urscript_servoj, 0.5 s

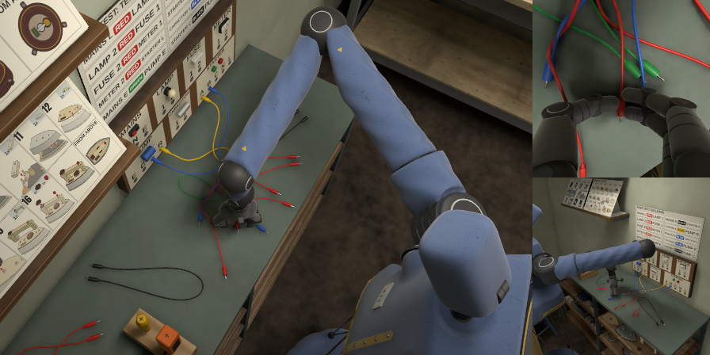R joints 104 41 -125 128 -68 -11 -43, 586 -242 2, 6 -8 -99, -81 -58 0, 4, tips 0 -14 157, 15 10 159, -15 14 158. Torso joints 680. Base. Camera 353 367 1489, 12 -47 -87, -92 -37 7
servoj([1.8213, 0.7235, -2.1816, 2.2268, -1.1817, -0.1884, -0.7579])
rq_move(248)
set_thumb([0.000, -0.014, 0.157])
set_index([0.015, 0.010, 0.159])
set_middle([-0.015, 0.014, 0.158])
set_torso([0.680])
set_base([0.000, 0.000, 0.0000])

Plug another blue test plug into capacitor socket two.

servoj([1.8596, 0.7296, -2.1671, 2.2493, -1.2049, -0.1559, -0.7401])
rq_move(255)
set_thumb([0.000, -0.011, 0.157])
set_index([0.015, 0.007, 0.158])
set_middle([-0.015, 0.013, 0.158])
set_base([0.000, 0.000, 0.0002])
